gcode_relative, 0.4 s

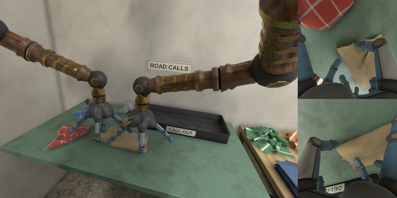R 512 -33 31, 0 0 -100, 94 35 0, 69, tips 0 -44 179, 145 0 159, 0 44 179, -146 0 157. L 518 179 31, 0 0 -100, 94 35 0, 69, tips 0 45 179, 146 0 157, 0 -44 179, -146 0 157. Base. Camera -42 -196 485, 90 22 -36, 26 -96 6

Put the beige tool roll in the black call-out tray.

T1 G91 G1 X-0.4 Y0.3 Z-10.2 A0.0 B0.0 C0.0 S69.0
T2 G91 G1 X0.8 Y-0.8 Z-10.5 A0.0 B0.0 C0.0 S69.5
